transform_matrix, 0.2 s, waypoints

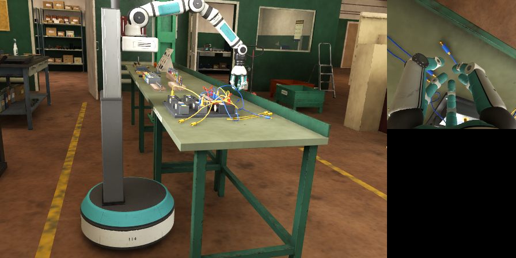R 725 18 954, 1 2 -100, -48 -88 -3, 40, tips 0 -37 147, 15 -5 146, 14 20 147, -14 19 147, -16 -5 146. Base. Camera -137 -2013 1259, 26 93 -26, 97 -26 4
matrix: 0.879 -0.477 0.014 0.725 -0.477 -0.879 0.025 0.018 0.000 -0.029 -1.000 0.954; gripper: 0.040; thumb: 0.000 -0.037 0.147; index: 0.015 -0.005 0.146; middle: 0.014 0.020 0.147; ring: -0.014 0.019 0.147; little: -0.016 -0.005 0.146
base: 0.000 0.000 0.000

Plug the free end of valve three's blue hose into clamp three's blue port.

matrix: 0.891 -0.452 0.036 0.731 -0.454 -0.888 0.070 0.029 0.000 -0.079 -0.997 0.949; gripper: 0.041; thumb: 0.000 -0.036 0.147; index: 0.016 -0.006 0.146; ring: -0.014 0.020 0.146; little: -0.016 -0.005 0.147
